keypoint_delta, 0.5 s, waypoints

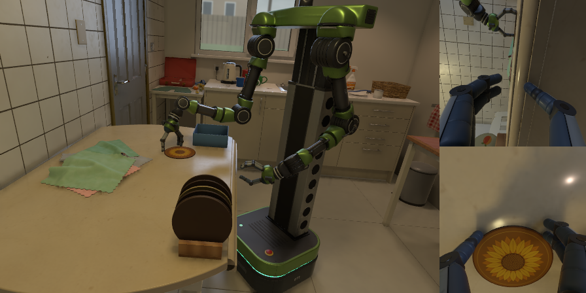R -228 551 1376, 0 100 1, 63 -1 78, 101, tips 0 -59 145, 12 58 146, -12 58 146. L 147 565 1139, -99 0 15, 0 100 0, 36, tips 0 27 146, 12 -26 147, -12 -26 147. Base. Camera 1342, 2 36 93, 100 -6 0

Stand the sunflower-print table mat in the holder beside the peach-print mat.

R549500441516501493482501506t500500501i500500500m500499500 L500500500500495500500504500t500500500i500500500m500500500 B500500500
